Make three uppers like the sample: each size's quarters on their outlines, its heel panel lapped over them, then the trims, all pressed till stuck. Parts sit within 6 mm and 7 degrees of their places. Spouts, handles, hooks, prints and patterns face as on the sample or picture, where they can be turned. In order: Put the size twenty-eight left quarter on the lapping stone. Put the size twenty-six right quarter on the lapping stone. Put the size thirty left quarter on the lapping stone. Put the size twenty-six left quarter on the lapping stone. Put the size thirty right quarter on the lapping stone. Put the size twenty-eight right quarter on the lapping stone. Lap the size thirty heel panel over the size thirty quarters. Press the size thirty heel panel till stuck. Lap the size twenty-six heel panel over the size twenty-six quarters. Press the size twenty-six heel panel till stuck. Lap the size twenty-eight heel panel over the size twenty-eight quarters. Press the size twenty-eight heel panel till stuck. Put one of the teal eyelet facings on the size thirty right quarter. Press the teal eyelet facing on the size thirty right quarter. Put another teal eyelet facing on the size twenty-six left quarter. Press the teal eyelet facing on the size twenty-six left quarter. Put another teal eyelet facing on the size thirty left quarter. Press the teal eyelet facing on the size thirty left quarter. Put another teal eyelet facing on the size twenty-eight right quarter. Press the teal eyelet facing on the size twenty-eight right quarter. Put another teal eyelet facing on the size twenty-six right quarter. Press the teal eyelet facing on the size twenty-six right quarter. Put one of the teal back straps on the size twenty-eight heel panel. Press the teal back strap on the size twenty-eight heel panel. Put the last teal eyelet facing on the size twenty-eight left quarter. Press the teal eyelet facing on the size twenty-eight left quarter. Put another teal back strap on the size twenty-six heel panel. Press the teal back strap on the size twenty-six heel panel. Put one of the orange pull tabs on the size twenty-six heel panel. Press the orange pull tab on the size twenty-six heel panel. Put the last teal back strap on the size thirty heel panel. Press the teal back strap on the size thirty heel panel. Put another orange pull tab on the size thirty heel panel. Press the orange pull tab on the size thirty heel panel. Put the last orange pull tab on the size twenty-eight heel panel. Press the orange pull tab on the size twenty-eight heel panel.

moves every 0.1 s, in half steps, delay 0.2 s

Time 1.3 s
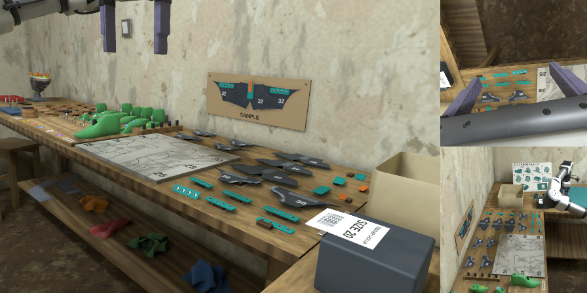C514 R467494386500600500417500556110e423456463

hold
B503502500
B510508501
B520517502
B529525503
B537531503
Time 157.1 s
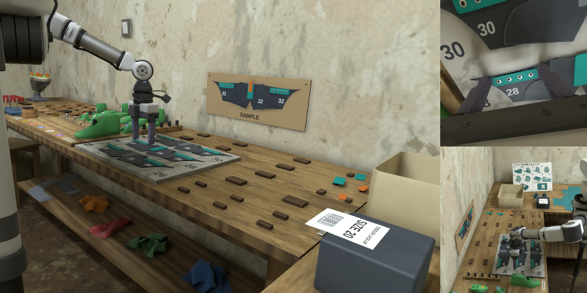C514 R441562515500600500574500433080e361466491

R494496493
hold
hold
R500500500500500500460
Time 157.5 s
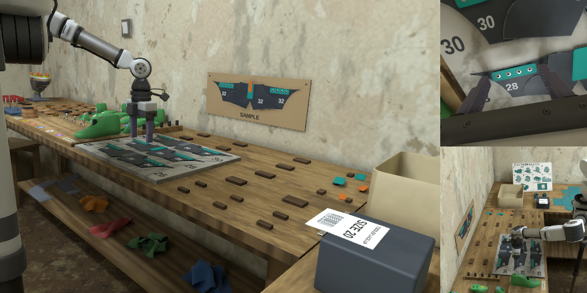C514 R440561513500600500574500433080e360465490

R500500500500500500460
R500500500500500500460
hold
R500500500500500500460
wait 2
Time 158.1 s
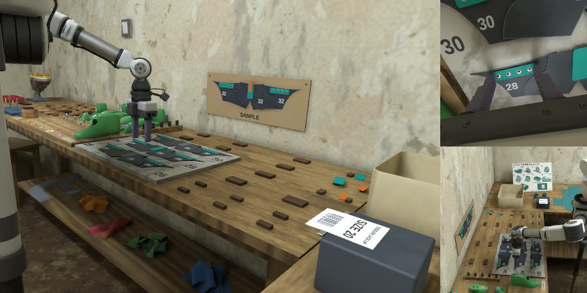C514 R440561513500600500574500433047e360465490

hold
R500502500
R500510500
R500518500
R500524500
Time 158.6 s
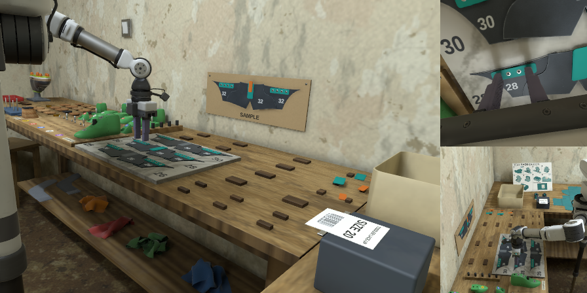C514 R440561513500600500574500433036e360466490

R500526500
R500526500
hold
hold
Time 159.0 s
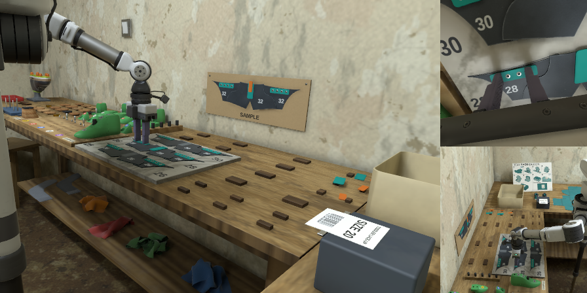C514 R440563513500600501574500433036e360467491

R500506500
R500482500
R500448500
R500422500e485472483
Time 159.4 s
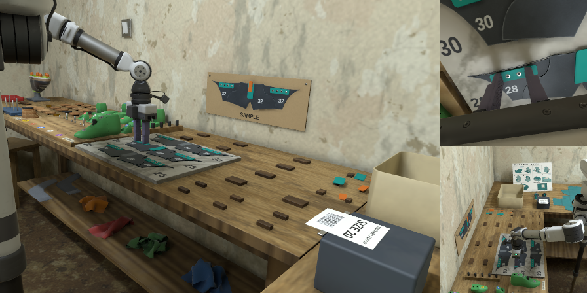C514 R440562513500600500574500433036e360466490

R500430500e480494487
R500454500e485500492
R500476500
hold
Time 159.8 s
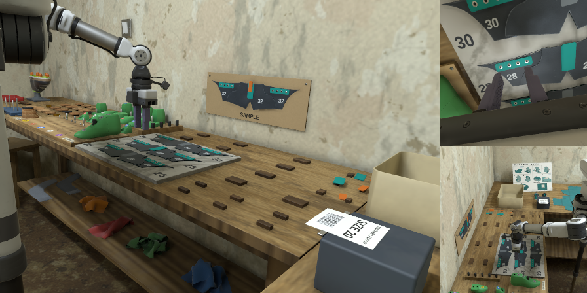C514 R440549513500600501574500433036e357463487

hold
hold
hold
hold
hold
